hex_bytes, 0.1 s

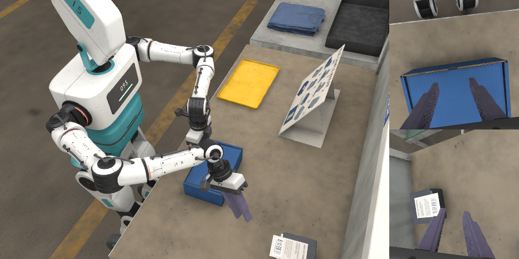R 86 1014 555, 36 86 -36, -66 51 55, 34. L -49 1058 853, 0 100 0, 40 1 92, 60. Base. Camera 1187, -5 73 68, 100 7 0

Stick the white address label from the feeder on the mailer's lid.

8497608688D76DC69EBB280080080080080080087F800800800
